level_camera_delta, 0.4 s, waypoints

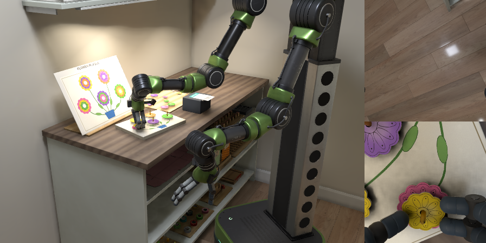R -197 705 1628, -2 100 4, 38 5 -92, 29, tips 0 -24 129, 12 22 130, -12 21 130. L 47 773 1136, -34 94 -1, 86 31 40, 126, tips 0 75 145, 12 -74 147, -12 -74 147. Base. Camera 1538, 0 39 92, 100 -1 0

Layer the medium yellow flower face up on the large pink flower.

R500495501500500500505t500497500i500503500m500503500 L500500500500500500500 B500500500
